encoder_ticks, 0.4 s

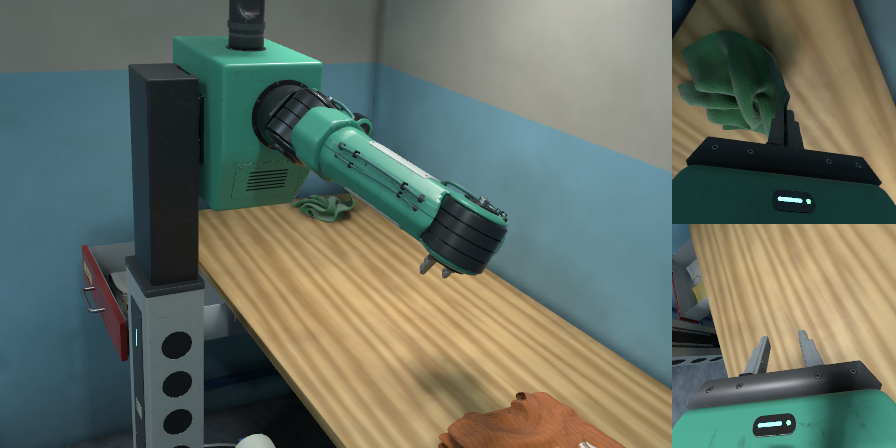R joints 47 79 -73 125 103 -48 -40, 397 -254 1007, -1 64 -77, 94 -26 -22, 42. L joints 56 53 -68 59 75 -75 44, 647 551 891, 0 0 -100, 64 -77 0, 3. Torso joints 781. Base. Camera -517 -1455 1696, 45 81 -37, 89 -46 6
2579,2942,1217,3471,3219,1499,1597,42,2684,2645,1277,2716,2907,1196,2550,3,781,0,0,2048

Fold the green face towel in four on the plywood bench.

2579,2942,1217,3470,3219,1499,1597,42,2690,2710,1292,2833,2931,1157,2445,0,781,0,0,2048
